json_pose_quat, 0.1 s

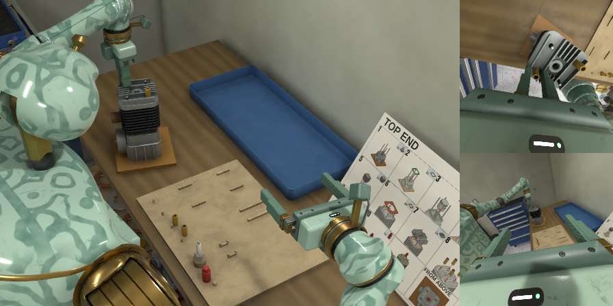R 423 -200 389, 24 97 -7, 97 -24 -9, 110. L 503 511 225, 0 -1 -100, -17 -99 1, 22. Base. Camera -153 -722 1109, 49 60 -64, 77 -64 -1
{"right": {"position": [0.423, -0.200, 0.389], "rotation": [0.444, -0.594, -0.426, -0.517], "gripper": 0.110}, "left": {"position": [0.503, 0.511, 0.225], "rotation": [0.003, 0.996, -0.085, 0.001], "gripper": 0.022}, "base": [0.000, 0.000, 0.000]}

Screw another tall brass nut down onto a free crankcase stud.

{"right": {"position": [0.423, -0.199, 0.389]}, "left": {"position": [0.502, 0.511, 0.224], "rotation": [0.000, 0.987, 0.159, -0.002]}}
